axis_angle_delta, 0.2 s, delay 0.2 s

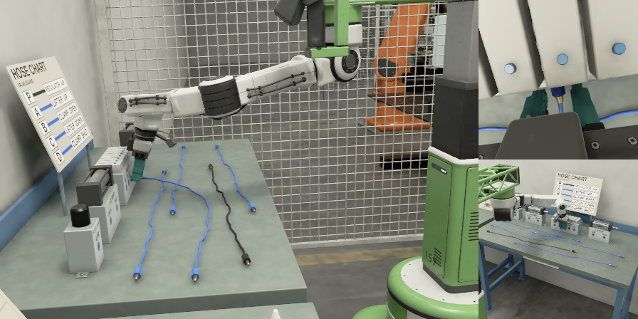R 928 -138 53, 27 -1 -96, -6 -100 0, 32. Base. Camera 778 1366 503, -11 -96 -27, -99 13 -4

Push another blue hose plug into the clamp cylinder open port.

position: -1.6 0.3 2.2; rotation: -0.04 0.04 1.00 0.5
base: 0.0 0.0 0.0
